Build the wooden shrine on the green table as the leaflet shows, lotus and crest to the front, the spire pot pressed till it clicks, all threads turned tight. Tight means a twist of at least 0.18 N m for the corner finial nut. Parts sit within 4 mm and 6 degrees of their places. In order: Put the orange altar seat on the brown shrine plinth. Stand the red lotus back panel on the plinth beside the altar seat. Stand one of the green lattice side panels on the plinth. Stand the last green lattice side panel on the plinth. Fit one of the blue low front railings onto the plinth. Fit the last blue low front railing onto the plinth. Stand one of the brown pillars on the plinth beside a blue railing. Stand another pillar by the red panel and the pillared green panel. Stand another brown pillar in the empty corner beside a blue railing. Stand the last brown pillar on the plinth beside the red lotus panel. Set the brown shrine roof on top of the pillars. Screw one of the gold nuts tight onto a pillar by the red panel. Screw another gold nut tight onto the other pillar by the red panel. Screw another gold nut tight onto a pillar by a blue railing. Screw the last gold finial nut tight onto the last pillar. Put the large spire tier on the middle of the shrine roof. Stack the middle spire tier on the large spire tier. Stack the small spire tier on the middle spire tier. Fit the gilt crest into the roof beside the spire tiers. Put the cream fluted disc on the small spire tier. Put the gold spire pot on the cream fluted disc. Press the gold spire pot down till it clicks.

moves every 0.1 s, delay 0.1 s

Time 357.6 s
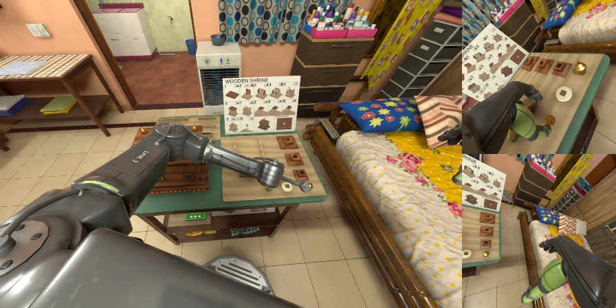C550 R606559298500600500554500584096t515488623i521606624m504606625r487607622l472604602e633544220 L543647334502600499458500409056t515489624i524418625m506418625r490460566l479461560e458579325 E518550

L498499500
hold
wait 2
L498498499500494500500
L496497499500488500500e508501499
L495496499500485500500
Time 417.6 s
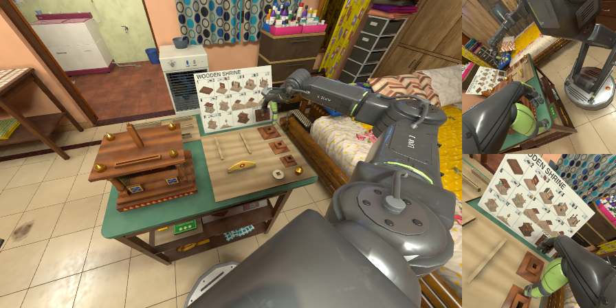C548 R544610406500600499470501595081t515499624i524595625m506595625r490540566l478539560e598556321 L392578260502600500407502463034t515477624i524429625m506429626r490460566l479461560e378538182 E466548

R518531530501501500500e482507515
R514530523
R509528516
R504524508
R501518503
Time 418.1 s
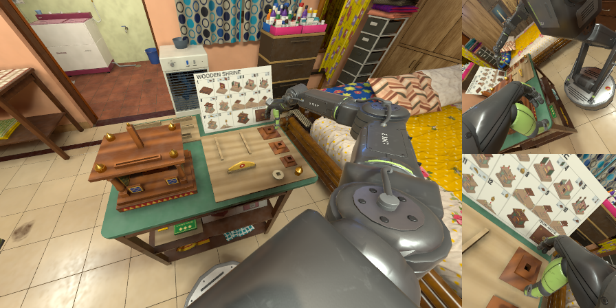C548 R552628419501600499471501596081t515499624i524595625m506595625r490540566l478539560e590561328 L392578260502600500407502463034t515477624i524429625m506429626r490460566l479461560e378538182 E466548

R500511500
R500505499
hold
hold
hold
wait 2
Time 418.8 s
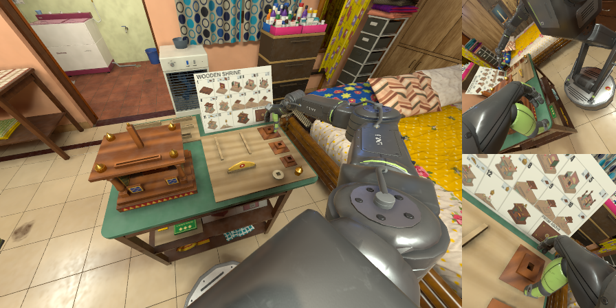C548 R552632419501600500471500596081t515499624i524595625m506595625r490540566l478539560e588563329 L392578260502600500407502463034t515477624i524429625m506429626r490460566l479461560e378538182 E466548

R499497498
hold
R500497498
R500498499
hold
Rt500502500i500498500m500498500
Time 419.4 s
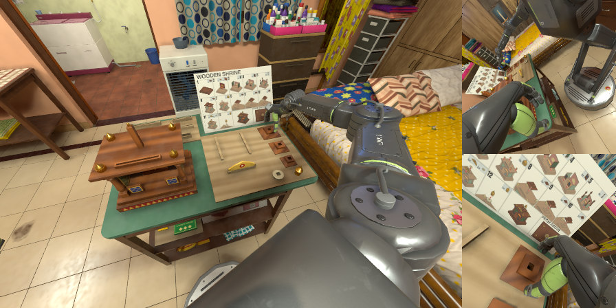C548 R552632419501600500471500596081t515499624i524595625m506595625r490540566l478539560e588563329 L392578260502600500407502463034t515477624i524429625m506429626r490460566l479461560e378538182 E466548

R500505499t500512500i500488500m500488500
R500513499501501501500i500488500
R500517500t500511500i500489500m500488500
R500516500t500510500i500490500
R500510499t500508500i500495500m500495500
